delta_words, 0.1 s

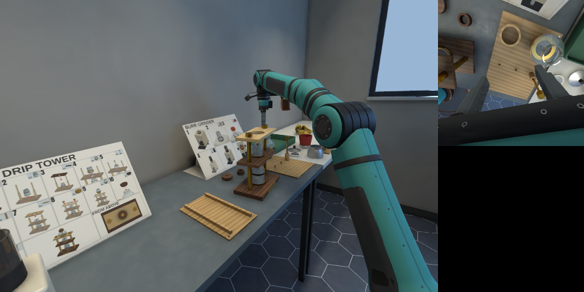R 224 201 1055, 0 100 -1, 19 1 98, 76. Camera 443, -2 29 96, 100 6 0

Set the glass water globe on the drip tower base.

R right 23 down 36 away 59 tipaway 0
